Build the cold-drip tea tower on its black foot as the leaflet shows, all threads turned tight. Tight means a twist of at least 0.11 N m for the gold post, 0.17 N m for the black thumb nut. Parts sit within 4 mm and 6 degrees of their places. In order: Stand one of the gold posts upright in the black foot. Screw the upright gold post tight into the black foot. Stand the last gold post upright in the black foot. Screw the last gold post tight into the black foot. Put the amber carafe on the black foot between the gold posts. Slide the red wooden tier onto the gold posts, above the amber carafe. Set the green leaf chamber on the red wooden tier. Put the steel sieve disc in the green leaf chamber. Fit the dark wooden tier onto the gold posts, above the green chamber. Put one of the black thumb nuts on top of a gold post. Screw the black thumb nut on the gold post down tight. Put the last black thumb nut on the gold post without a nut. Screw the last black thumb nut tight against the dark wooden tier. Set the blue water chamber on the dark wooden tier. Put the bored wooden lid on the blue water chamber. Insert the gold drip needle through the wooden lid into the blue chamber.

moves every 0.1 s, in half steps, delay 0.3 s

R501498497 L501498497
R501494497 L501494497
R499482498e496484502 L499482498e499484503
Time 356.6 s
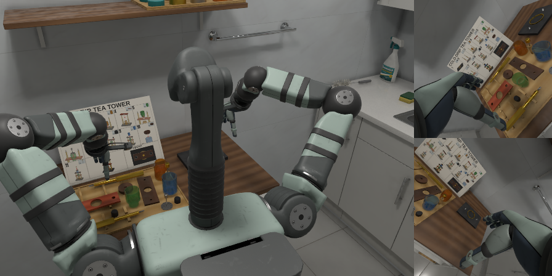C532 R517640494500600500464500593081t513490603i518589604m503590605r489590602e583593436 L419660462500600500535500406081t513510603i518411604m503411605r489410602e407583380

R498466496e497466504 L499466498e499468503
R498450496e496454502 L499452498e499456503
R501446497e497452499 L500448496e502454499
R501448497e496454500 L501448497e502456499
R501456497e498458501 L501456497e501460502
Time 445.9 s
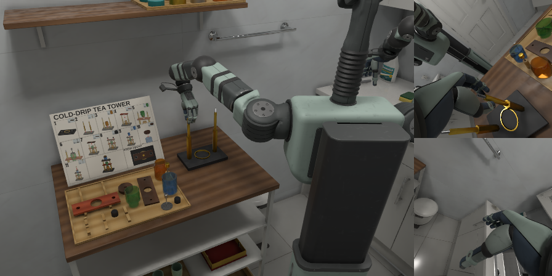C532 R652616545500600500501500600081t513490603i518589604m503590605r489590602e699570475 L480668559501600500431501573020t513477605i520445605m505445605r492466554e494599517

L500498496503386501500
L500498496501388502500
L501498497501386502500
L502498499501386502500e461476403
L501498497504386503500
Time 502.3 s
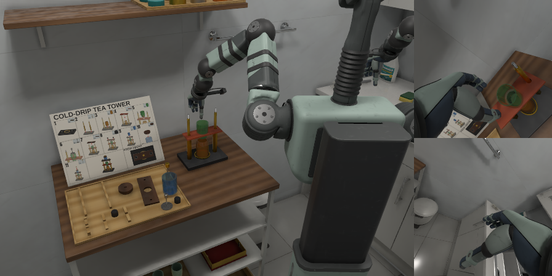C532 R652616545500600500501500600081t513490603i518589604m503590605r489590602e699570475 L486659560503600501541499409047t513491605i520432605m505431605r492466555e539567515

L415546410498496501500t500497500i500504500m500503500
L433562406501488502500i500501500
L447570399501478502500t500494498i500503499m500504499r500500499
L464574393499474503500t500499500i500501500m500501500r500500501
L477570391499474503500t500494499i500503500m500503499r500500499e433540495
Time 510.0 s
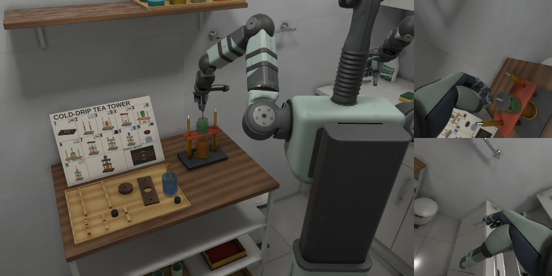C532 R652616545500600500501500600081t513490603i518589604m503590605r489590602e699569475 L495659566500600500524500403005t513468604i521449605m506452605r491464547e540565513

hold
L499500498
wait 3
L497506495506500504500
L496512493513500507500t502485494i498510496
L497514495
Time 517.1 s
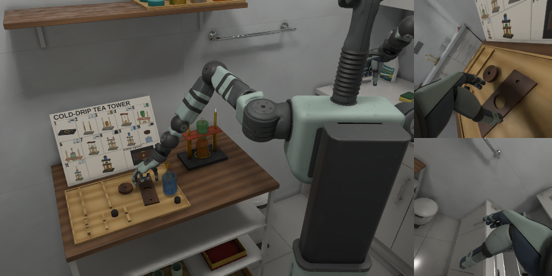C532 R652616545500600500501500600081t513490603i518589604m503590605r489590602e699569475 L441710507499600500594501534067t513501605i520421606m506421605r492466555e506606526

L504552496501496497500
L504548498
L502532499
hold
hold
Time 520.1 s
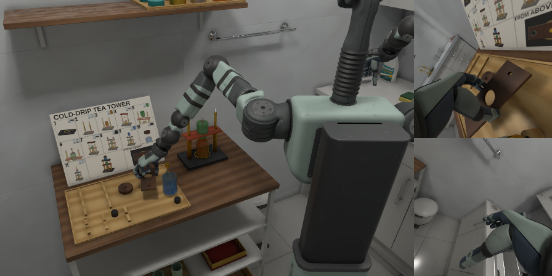C532 R652616545500600500501500600081t513490603i518589604m503590605r489590602e699569475 L443699512501600499600499509053t513493605i520428605m505428605r492466550e510596525

L540392558498568501500r500499499
L550398560498570501500
L561404564498570501500
L571414565500568500500
L579426568499568498500
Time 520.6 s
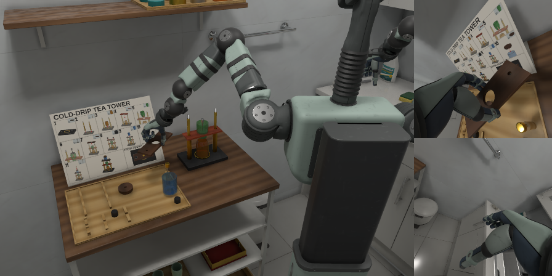C532 R652616545500600500501500600081t513490603i518589604m503590605r489590602e699570475 L453671529500600500586500450053t513493605i520428605m505428605r492465548e521573516

L588438573499560498500
L594452576500542500500e567486496
L598464581500522500500
L601476582
L594492576499502498500
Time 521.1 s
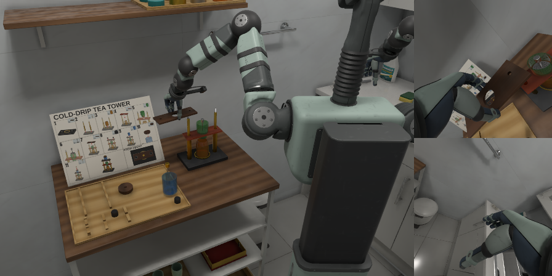C532 R652616544500600500501500600081t513490603i518589604m503590605r489590602e699570475 L471654545500600500551500414053t513493605i520428605m505428605r492464548e529562509

L576514563
L547530541502500499500e522518513
L518538518t500481497r500499499e495510512
L499530503
L496516497
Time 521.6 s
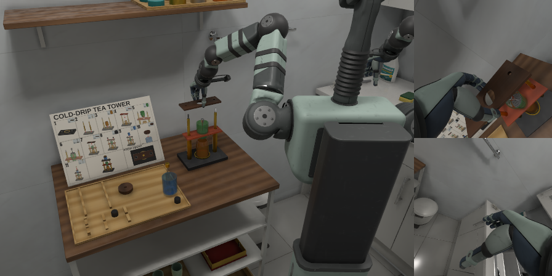C532 R652616545500600500501500600081t513490603i518589604m503590605r489590602e699570475 L495652565500600499545499411053t513493605i520428605m505428605r492464548e550565511

hold
hold
hold
hold
L497506499501498502500
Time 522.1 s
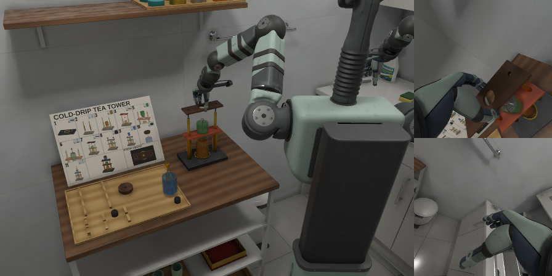C532 R652616545500600500501500600081t513490603i518589604m503590605r489590602e699569475 L495656566500600500545500411053t512493604i520428605m505428605r492464547e549566512

L496514500499498503500
L497516499499498503500
L499514498
L499516498
L499522498
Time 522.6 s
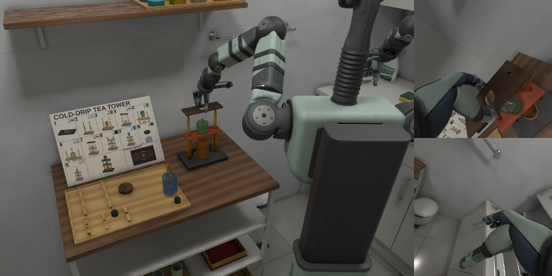C532 R652616545500600500501500600081t513490603i518589604m503590605r489590602e699569475 L494659566499600500546500411053t512493604i520428605m505428605r492464547e549567514

L499524498
L499522498
L498514496
hold
hold
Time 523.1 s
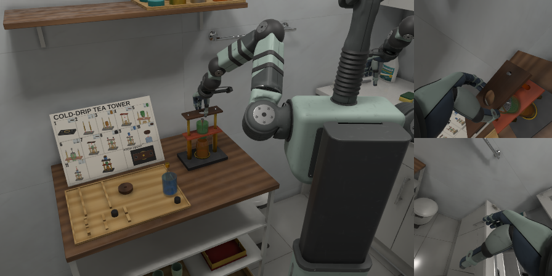C532 R652616545500600500501500600081t513490603i518589604m503590605r489590602e699569475 L494664566498600500546501411053t512493604i520428605m505428605r492464547e549570516

hold
Lt501485499i500507500m500508499
Lt500495500i500502500m500503500
Lt500501500i500499500m500499500
hold
L499498498i500499500m500499500
Lt500501500i500499500m500499500
Lt500503500i500497500m500497500
Lt500507500i500494500m500494500r500501502
Lt500505500r500502505
Li500498500m500498500r500502506
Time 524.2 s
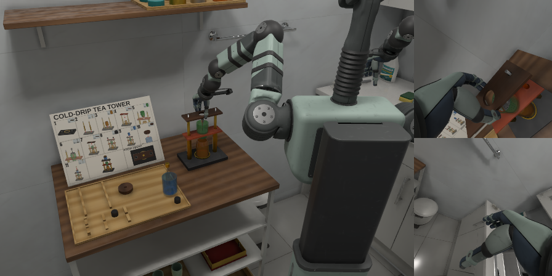C532 R652616545500600500501500600081t513490603i518589604m503590605r489590602e699569475 L494665566498600500546500411057t512496604i520426605m506426605r492464547e548571517

Lt501500500r500502505
Lr500501504
L499498498
hold
L499494498
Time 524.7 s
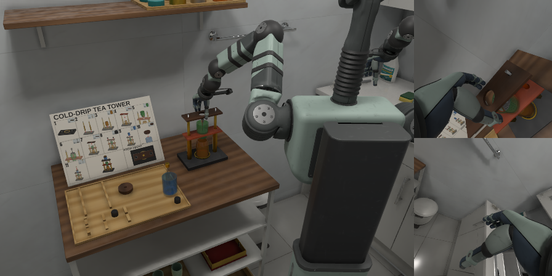C532 R652616545500600500501500600081t513490603i518589604m503590605r489590602e699569475 L494665566498600500546501411068t512501604i520421605m506421605r492466553e548570517

L501476497
L501460497
L500468496
L498486496
hold
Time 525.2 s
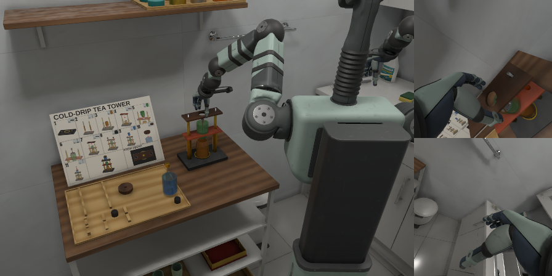C532 R652616545500600500501500600081t513490603i518589604m503590605r489590602e699569475 L494661566498600500546501411067t513501604i520421605m506421605r492467555e549568515

hold
hold
hold
L487484487500490500500t500495500i500503500m500503500
L469470473500476500500t500491500i500507500m500507500
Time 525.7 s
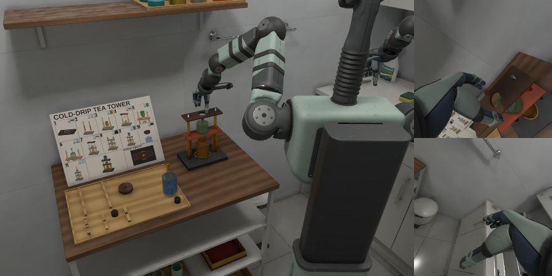C532 R652616545500600500501500600081t513490603i518589604m503590605r489590602e699569475 L494659566498600500546500411067t513501604i520421605m506421605r492467555e549567514

L438464452500458500500t500489500i500510500m500510500
L410472435502442499500t500489500i500511500m500511500
L396490425502434499500t500499500i500503500m500504500e477504507
L396512420500432500500t500494500i500502500m500502499
L408534414500432500500t499500500i500502500m500502500
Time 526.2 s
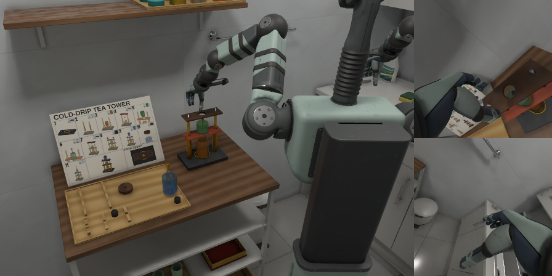C532 R652616545500600500501500600081t513490603i518589604m503590605r489590602e699569475 L486654559499600499564500423050t513492604i520430605m506429606r492467555e550565511

L428550409502434499500t500496500i500505500m500505500
L452566399500434500500i500502500m500502500
L472574395501432502500t501489499i499505499m500504499r500499499
L493578396501434502500t500498500i500502500m500501500r500500501
L509580397502434499500t500497500i500503500m500503500r500500501e487554538
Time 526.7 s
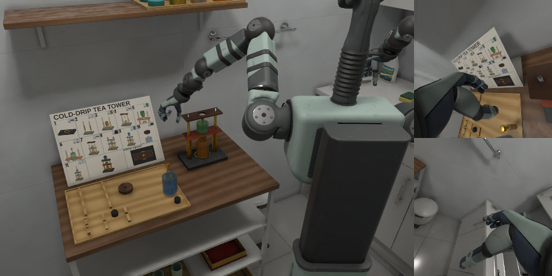C532 R652616545500600500501500600081t513490603i518589604m503590605r489590602e699570475 L462663535501600499598499480038t513486604i520436605m506436605r492467555e539570517

L522582395502432499500t499503500i500499500m500500501
L530582398502432499500i500499500
L534580403501434502500t500502500m500499500
L538582405501432502500
L534588420500438500500
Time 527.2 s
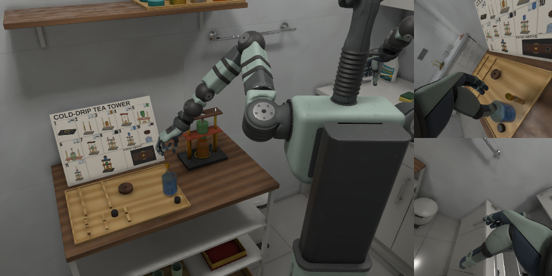C532 R652616545500600500501500600081t513490603i518589604m503590605r489590602e699569475 L465684509501600500592499539033t513483604i520438605m506438606r492466556e535583526

L527590442502450499500
L516574465502468499500
L505550487
L501524497
hold
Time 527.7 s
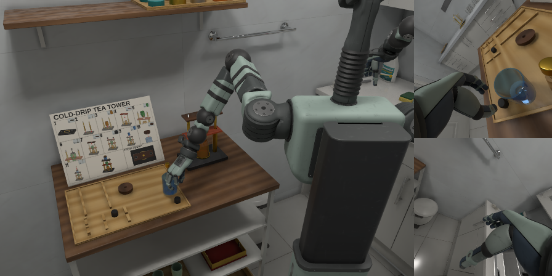C532 R652616545500600500501500600081t513490603i518589604m503590605r489590602e699569475 L472704492500600500565500576034t513484604i520438605m506437605r492466556e526597530

hold
hold
L499526498
L499550498497498499500
L501554497e496552506
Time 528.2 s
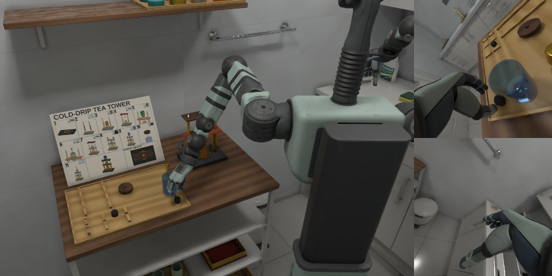C532 R652616545500600500501500600081t513490603i518589604m503590605r489590602e699569475 L473708491500600500563500578034t513484604i520438605m506437605r492466556e524603531

L501540497e500538504
L501522497e498522501
Le500510500
hold
hold
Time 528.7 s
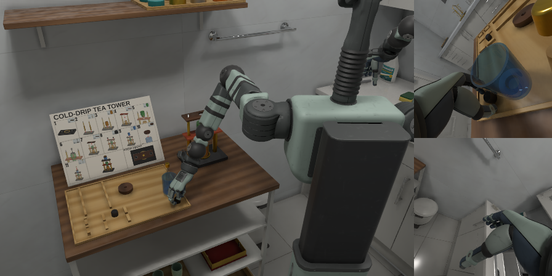C532 R652616545500600500501500600081t513490603i518589604m503590605r489590602e699569475 L473718491501600499562501578034t513484604i520438605m506437605r492466556e522612532

Lt500499500i500501500m500502500
Lt500496500i500505500m500505500
hold
Lt500496500i500505500m500505500
Lt500497500i500505500m500505500
Lt500497500i500505500m500505500
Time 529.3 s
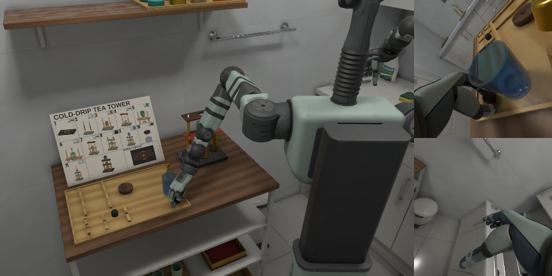C532 R652616545500600500501500600081t513490603i518589604m503590605r489590602e699570475 L473719491501600499562501578029t513482604i520440605m506441605r492466556e522613532

Lt500497500i500505500m500505500
Lt500501500i500501500m500505500
Li500499500m500505500
Lt500496499i500503499m500501499
Lt501488497i499506498m499503498r500500498
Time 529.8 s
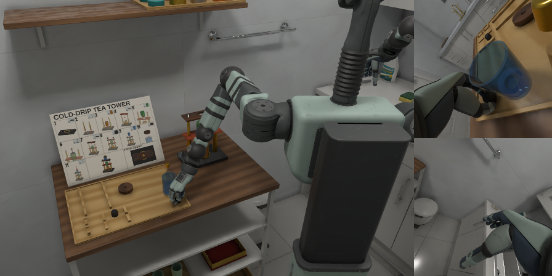C532 R652616545500600500501500600081t513490603i518589604m503590605r489590602e699570475 L473719491501600499562501578019t513479604i520446606m506448605r492466556e522613532

Lt501487497
L502498499t501487497i499506498m500505498r500500497
L502484499i499507498
L504466503t501488497i499508498r500500498
L522452518t501487497m499506498r500500498
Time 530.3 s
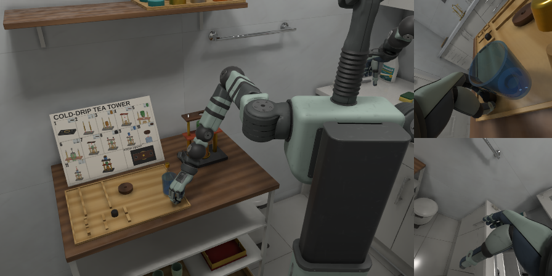C532 R652616545500600500501500600081t513490603i518589604m503590605r489590602e699570475 L473719491501600499562501578017t513477604i520447605m505449605r492466554e522613532

L548444539r500500498
L570440559r500500498
L579438574500498500500t501486496i499508497m500506497r500500498
L575432583r500500498
L563426587500498500500t501484495i498509497m500507497r500499498
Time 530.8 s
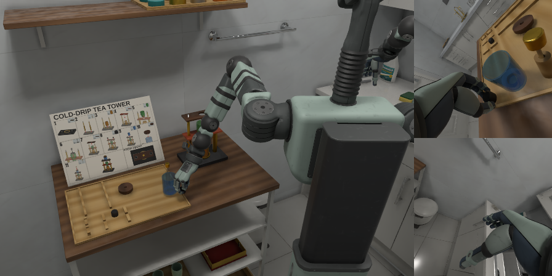C532 R652616545500600500501500600081t513490603i518589604m503590605r489590602e699569475 L481707498501600499563500578016t513477604i520447605m505450605r492466550e532599531

L551418589t502482495i498510497m500507497
L542412589500498500500
L535412588r500499499
L528410593502498499500
L524412593500498500500
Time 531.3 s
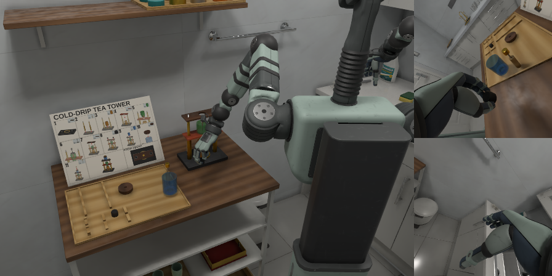C532 R652616545500600500501500600081t513490603i518589604m503590605r489590602e699569475 L497687521500600499562501579016t512477604i520447605m505450605r492465548e549580523

L519410598500498500500
L519414600
L519420602500498500500
L521428606
L523438605
